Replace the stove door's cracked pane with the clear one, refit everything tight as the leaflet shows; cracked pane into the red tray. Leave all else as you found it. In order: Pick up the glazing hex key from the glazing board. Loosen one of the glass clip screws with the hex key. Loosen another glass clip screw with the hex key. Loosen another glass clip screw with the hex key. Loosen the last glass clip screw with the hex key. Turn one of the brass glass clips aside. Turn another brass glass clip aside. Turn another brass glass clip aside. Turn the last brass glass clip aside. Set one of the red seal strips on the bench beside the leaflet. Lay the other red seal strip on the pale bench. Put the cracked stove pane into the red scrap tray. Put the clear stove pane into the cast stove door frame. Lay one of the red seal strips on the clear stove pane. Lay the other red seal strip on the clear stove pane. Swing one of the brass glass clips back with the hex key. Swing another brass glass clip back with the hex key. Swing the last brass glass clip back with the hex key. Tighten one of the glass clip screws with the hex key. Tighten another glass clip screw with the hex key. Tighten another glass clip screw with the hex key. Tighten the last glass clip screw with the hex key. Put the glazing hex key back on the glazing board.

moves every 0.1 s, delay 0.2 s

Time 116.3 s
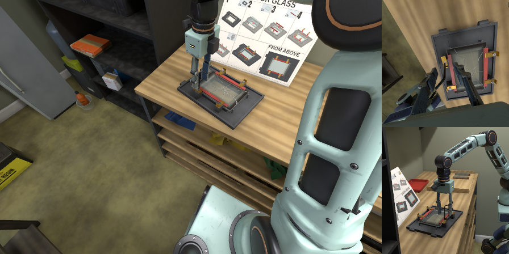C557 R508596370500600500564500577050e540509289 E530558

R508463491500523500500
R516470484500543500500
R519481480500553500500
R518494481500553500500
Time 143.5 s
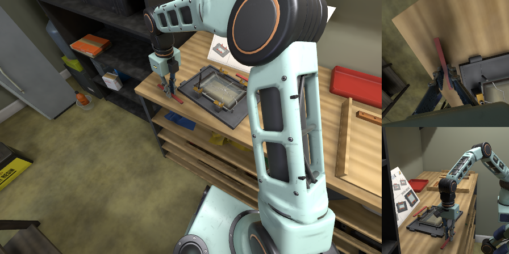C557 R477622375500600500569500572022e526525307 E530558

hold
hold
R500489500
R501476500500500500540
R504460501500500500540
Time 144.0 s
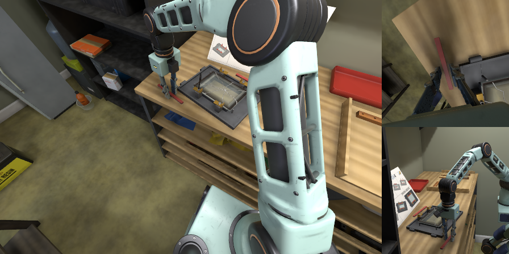C557 R477622375500600499569500572027e526525306 E530558

R509452504501502500540
R526462509506509502540
R543481515510518505530
R556493517512522508500
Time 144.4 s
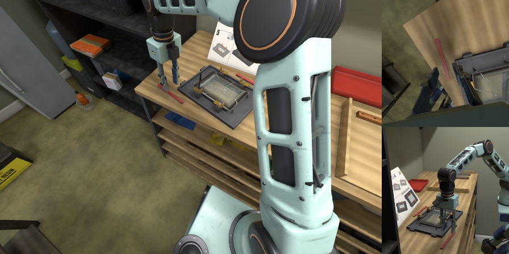C557 R480604376499600502571499570057e530518300 E530558

R558498516513522509500
R560499514513523509500
R560499511512523511500
R559500509511522512500
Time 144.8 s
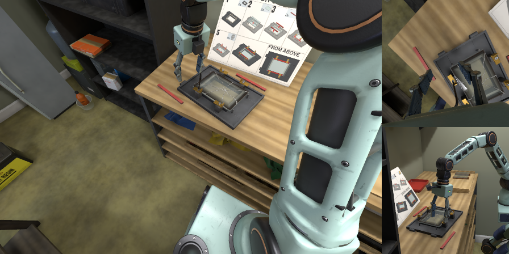C557 R504601383492597522590498543080e542508287 E530558

R559499506511521513500
R559499503511521514500
R558499500510520515500
R558500498510519516500
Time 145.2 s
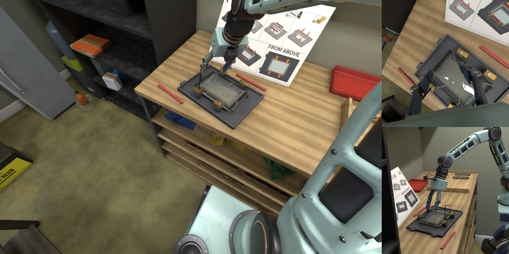C557 R530601386485589542599511512080e551503275 E530558

R557499496509518517500
R557499493509517517500
R558499490509516518500
R559499487508516520500e537506481
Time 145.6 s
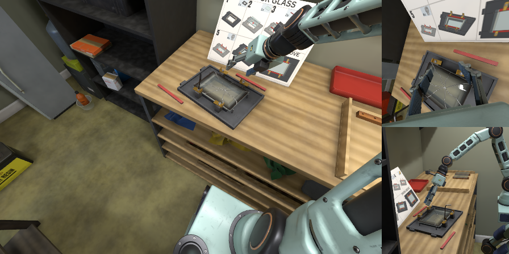C557 R555601384479578559593535488080e563502267 E530558

R558499484508515521500
R557498482508514521500
R558498479508513521500
R557498477507511522500
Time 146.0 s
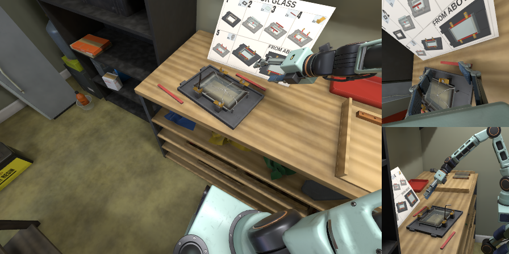C557 R581600378474562574574562474080e579505258 E530558

R557499474507511523500
R557500470507510524500
R552499470507509522500
R533500481504505514500
